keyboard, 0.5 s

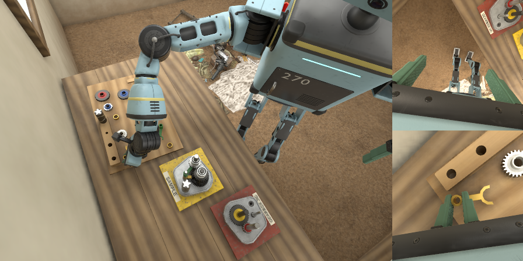R -210 825 303, -50 87 1, 3 0 100, 17. L 517 443 161, 0 100 0, -94 0 34, 110. Base. Camera 1624, 8 88 47, 100 -9 0

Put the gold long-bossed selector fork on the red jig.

R> d60 r42 s65 q10 x17
